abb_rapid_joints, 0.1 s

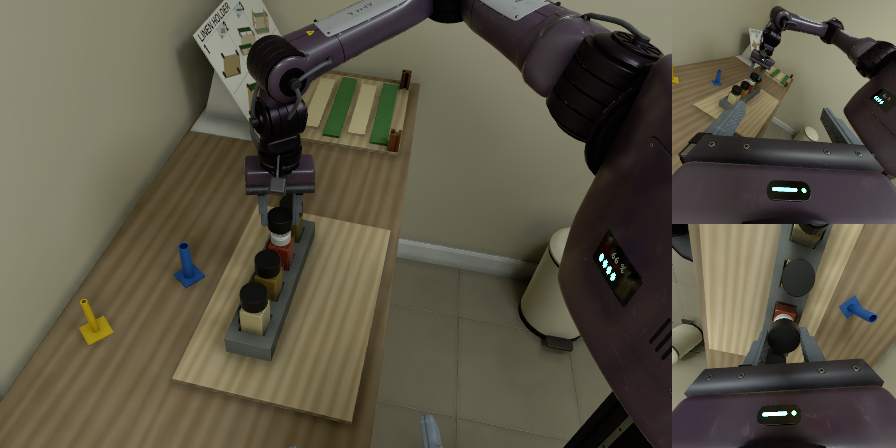R joints 103 77 -120 99 -72 0 -156, 421 -430 164, 0 0 -100, 100 -3 0, 43. L joints 25 52 -21 113 -67 41 -113, 396 68 370, -18 -97 -16, -89 9 44, 110. Torso joints 825. Camera 473 238 805, -16 -70 -70, -99 16 7
T_ROB_R: MoveAbsJ [103.1,76.6,-120.0,99.5,-72.0,0.0,-156.0], vmax, fine, tool0;
T_ROB_R: g_MoveTo 43.3;
T_ROB_L: MoveAbsJ [25.4,51.8,-20.9,112.7,-67.0,40.9,-113.2], vmax, fine, tool0;
T_ROB_L: g_MoveTo 110.0;
Set_torso [824.7];

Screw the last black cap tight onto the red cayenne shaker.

T_ROB_R: MoveAbsJ [102.0,76.1,-120.5,98.7,-70.7,-0.1,-158.8], vmax, fine, tool0;
T_ROB_R: g_MoveTo 38.5;
T_ROB_L: MoveAbsJ [25.5,51.8,-20.9,112.6,-67.0,40.9,-113.2], vmax, fine, tool0;
